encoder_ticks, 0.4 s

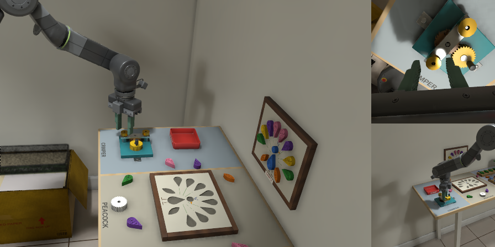R joints -41 52 67 0 61 160, 559 342 68, 0 0 -100, 87 -49 0, 42. Torso joints 410. Camera 771 -696 680, 0 88 -48, 99 5 10
1586,2644,2810,2047,2737,3865,42,410

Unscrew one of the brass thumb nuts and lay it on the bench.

1587,2657,2813,2047,2721,3864,42,410
